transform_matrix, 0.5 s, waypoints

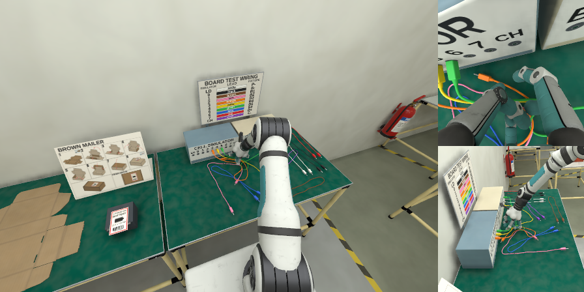R 752 -201 901, 50 14 -86, -79 -33 -51, 39, tips 0 28 99, 18 -6 146, 16 22 109, -16 22 108, -17 -5 147. Base. Camera 22 159 1732, 69 -24 -68, -32 -95 0
matrix: 0.361 -0.790 0.496 0.752 -0.931 -0.335 0.144 -0.201 0.052 -0.514 -0.856 0.901; gripper: 0.039; thumb: 0.000 0.028 0.099; index: 0.018 -0.006 0.146; middle: 0.016 0.022 0.109; ring: -0.016 0.022 0.108; little: -0.017 -0.005 0.147
base: 0.000 0.000 0.000

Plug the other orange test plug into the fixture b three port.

matrix: 0.360 -0.790 0.496 0.754 -0.931 -0.334 0.144 -0.187 0.052 -0.514 -0.856 0.874; thumb: 0.000 0.029 0.100; index: 0.018 -0.005 0.146; little: -0.018 -0.005 0.146
